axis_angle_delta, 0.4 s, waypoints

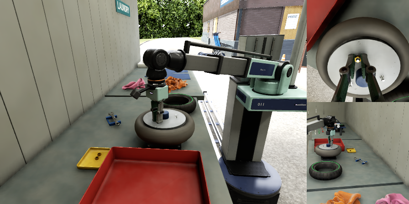R 522 -616 124, 0 0 -100, -70 -72 0, 12. Base. Camera 1134 -547 429, -93 -13 -36, -12 99 -3

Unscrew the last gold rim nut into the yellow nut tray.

position: 0.0 0.0 0.0; rotation: 0.00 0.00 1.00 59.0; gripper: 0.0
base: 0.0 0.0 0.0
